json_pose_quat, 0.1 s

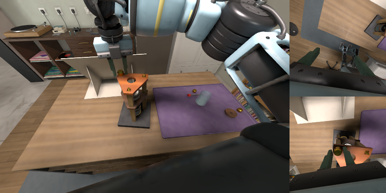R 536 -9 274, 1 0 -100, 0 -100 0, 33. L 330 300 383, 0 0 -100, 0 -100 0, 110. Base. Camera 197 -20 503, 62 -17 -76, -26 -97 0
{"right": {"position": [0.536, -0.009, 0.274], "rotation": [0.002, -1.000, 0.002, -0.003], "gripper": 0.033}, "left": {"position": [0.330, 0.300, 0.383], "rotation": [0.000, 1.000, 0.000, 0.001], "gripper": 0.110}, "base": [0.000, 0.000, 0.000]}

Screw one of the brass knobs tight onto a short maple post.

{"right": {"position": [0.537, -0.009, 0.273], "rotation": [0.001, -0.986, -0.166, 0.000], "gripper": 0.016}, "left": {"position": [0.329, 0.300, 0.383]}}
